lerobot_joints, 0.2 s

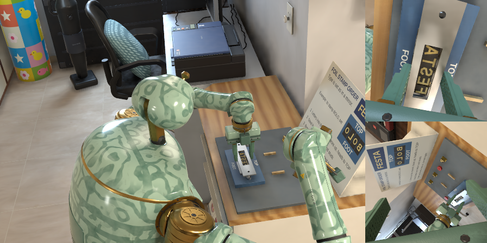R joints 90 49 -31 127 -129 110 -81, 504 -161 322, 53 53 -66, -68 -21 -71, 110. L joints 86 50 -68 116 -143 125 94, 489 224 66, 0 -1 -100, 97 -25 0, 43. Torso joints 177. Camera -98 -987 1096, 25 80 -54, 93 -36 -10
{"right_j1.pos": 89.9, "right_j2.pos": 49.4, "right_j3.pos": -30.9, "right_j4.pos": 127.2, "right_j5.pos": -128.8, "right_j6.pos": 109.7, "right_j7.pos": -80.5, "right_grip.pos": 100, "left_j1.pos": 85.5, "left_j2.pos": 50.2, "left_j3.pos": -67.7, "left_j4.pos": 116.2, "left_j5.pos": -143.3, "left_j6.pos": 125.2, "left_j7.pos": 93.9, "left_grip.pos": 39, "t1.pos": 177.2}

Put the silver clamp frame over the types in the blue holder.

{"right_j1.pos": 89.9, "right_j2.pos": 49.4, "right_j3.pos": -30.8, "right_j4.pos": 127.2, "right_j5.pos": -128.8, "right_j6.pos": 109.7, "right_j7.pos": -80.5, "right_grip.pos": 100, "left_j1.pos": 84.8, "left_j2.pos": 50.2, "left_j3.pos": -67.7, "left_j4.pos": 116.3, "left_j5.pos": -143.6, "left_j6.pos": 124.6, "left_j7.pos": 94.1, "left_grip.pos": 30, "t1.pos": 177.3}
